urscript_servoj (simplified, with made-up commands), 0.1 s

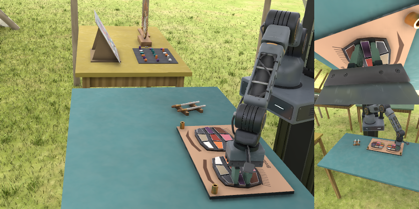R joints -36 64 69 0 48 -29, 519 336 831, 0 0 -100, 91 -42 0, 23. Torso joints 551. Base. Camera 1180 1017 1441, -44 -80 -40, -89 46 5
servoj([-0.6320, 1.1154, 1.1979, 0.0012, 0.8299, -0.5112])
rq_move(191)
set_torso([0.551])
set_base([0.000, 0.000, 0.0000])

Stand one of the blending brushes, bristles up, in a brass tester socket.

servoj([-0.6306, 1.1026, 1.2066, 0.0013, 0.8340, -0.5126])
rq_move(164)
set_base([0.000, 0.000, 0.0001])
